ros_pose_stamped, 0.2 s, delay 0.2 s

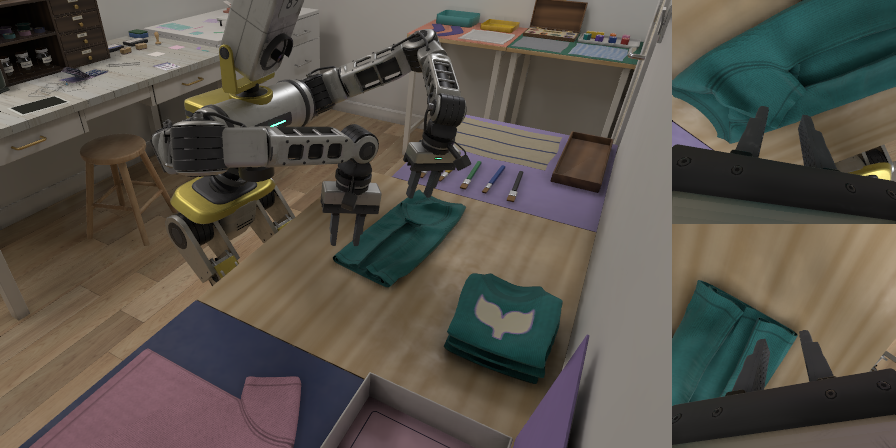R 403 -93 71, -4 -10 -99, -68 -73 10, 36. L 432 147 88, -18 -5 -98, -52 -85 14, 37. Base. Camera 909 -738 660, -53 64 -56, 77 64 1
right_pose: {position: {x: 0.4027, y: -0.0929, z: 0.0713}, orientation: {x: 0.929, y: -0.366, z: -0.001, w: 0.055}}
right_gripper: {position: 0.0365}
left_pose: {position: {x: 0.4324, y: 0.1473, z: 0.0882}, orientation: {x: 0.957, y: -0.274, z: -0.082, w: 0.049}}
left_gripper: {position: 0.0365}
base: {forward: 0.0000, left: 0.0000, turn_left: 0.000}

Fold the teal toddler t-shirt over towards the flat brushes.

right_pose: {position: {x: 0.3934, y: -0.0928, z: 0.0706}, orientation: {x: 0.971, y: -0.233, z: 0.035, w: 0.038}}
left_pose: {position: {x: 0.4751, y: 0.1325, z: 0.0910}, orientation: {x: 0.980, y: -0.184, z: -0.069, w: 0.035}}
